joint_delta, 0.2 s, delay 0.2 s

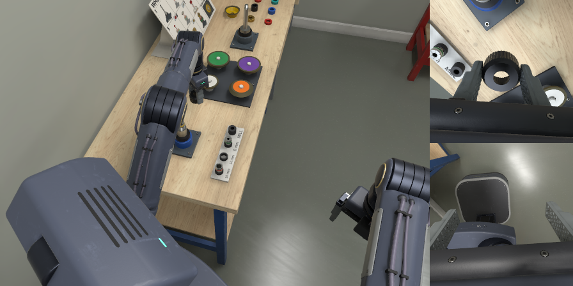R joints -6 9 16 85 -21 94 22, 401 -194 327, 0 0 -100, 0 -100 0, 110. L joints -3 41 -51 59 15 79 131, 530 465 175, 1 0 -100, 21 98 0, 45. Torso joints 520. Base. Camera 15 -172 1030, 40 42 -81, 71 -71 -3

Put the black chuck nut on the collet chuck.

R500500500500500499500500 L359396366613473528821489 B500500500
